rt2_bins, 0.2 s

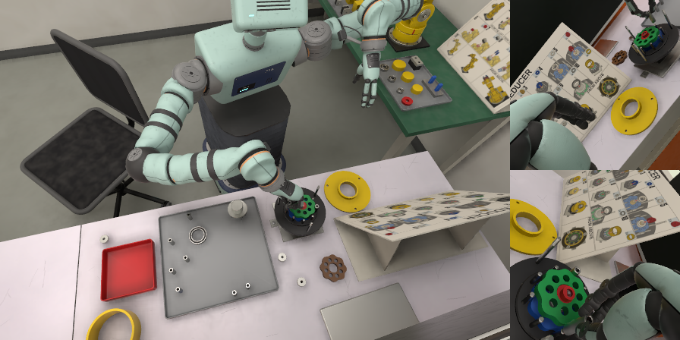R 600 -125 142, 0 0 -100, 73 68 0, 3, tips 12 31 104, 19 47 105, 5 46 105. L 419 210 241, 0 0 -100, -94 33 0, 81, tips 13 10 103, 18 -89 104, 3 -90 105. Base. Camera 827 -345 832, -45 23 -86, 45 90 1

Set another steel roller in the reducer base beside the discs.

0 128 127 125 130 123 128 255 128 128 128 128 128 128 128 128 128 128 128 128 128 128 128 0 128 128 128 128 128 128 128 128 128 128 128 128
